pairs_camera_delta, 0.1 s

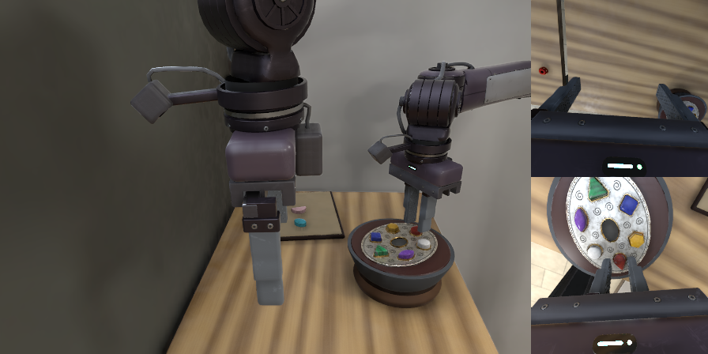R 267 76 631, 7 90 42, -38 -37 85, 23. L 8 64 340, 8 90 42, 8 -43 90, 110. Base. Camera 461, -7 -90 -42

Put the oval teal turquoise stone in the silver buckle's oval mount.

R: position x=-3 y=-10 z=-2 rotation rx=+0.0 ry=-0.2 rz=-0.1 | L: position x=+0 y=+0 z=+0 | base forward=+0 left=+0 turn_left=+0.0
